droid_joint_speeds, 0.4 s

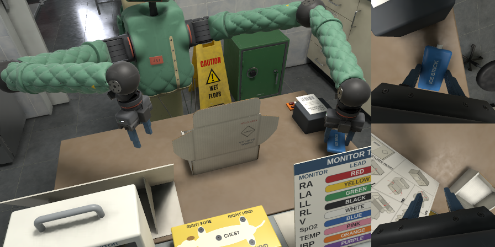R joints 117 46 -98 95 108 -94 5, 808 -246 213, 8 5 -100, -69 72 -2, 55. L joints 115 42 -120 74 111 -83 -14, 939 401 49, 0 0 -100, 63 77 0, 57. Torso joints 444. Base. Camera 1475 -290 832, -72 20 -67, 34 94 -8

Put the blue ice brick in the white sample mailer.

[0.00, 0.00, 0.00, 0.00, 0.00, 0.00, 0.00, 0.50, 0.27, 0.05, -0.03, 0.36, 0.08, -0.08, 0.75, 0.56, -0.002, 0.000, 0.000, 0.000]
